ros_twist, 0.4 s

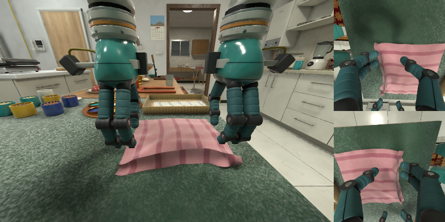R 386 -109 68, 1 0 -100, -100 0 -1, 46, tips 0 -32 146, 12 31 147, -12 31 147. L 378 71 66, 0 -1 -100, 100 0 0, 47, tips 0 33 146, 12 -31 146, -12 -31 146. Base. Head 0 22. Camera 190 0 181, 93 0 -38, 0 -100 0

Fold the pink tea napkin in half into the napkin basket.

right_twist: {linear: {x: 0.061, y: -0.014, z: -0.015}, angular: {x: 0.00, y: 0.00, z: 0.00}}
right_gripper: {position: 0.047}
right_thumb: {thumb_x: 0.000, thumb_y: 0.000, thumb_z: 0.000}
right_index: {index_x: 0.000, index_y: 0.000, index_z: 0.000}
right_middle: {middle_x: 0.000, middle_y: 0.000, middle_z: 0.000}
left_twist: {linear: {x: 0.072, y: -0.007, z: -0.018}, angular: {x: 0.00, y: 0.00, z: 0.00}}
left_gripper: {position: 0.046}
left_thumb: {thumb_x: 0.000, thumb_y: 0.000, thumb_z: 0.000}
left_index: {index_x: 0.000, index_y: 0.000, index_z: 0.000}
left_middle: {middle_x: 0.000, middle_y: 0.000, middle_z: 0.000}
cmd_vel: {linear: {x: 0.000, y: 0.000}, angular: {z: 0.000}}
head: {pan: 0.00, tilt: 0.00}
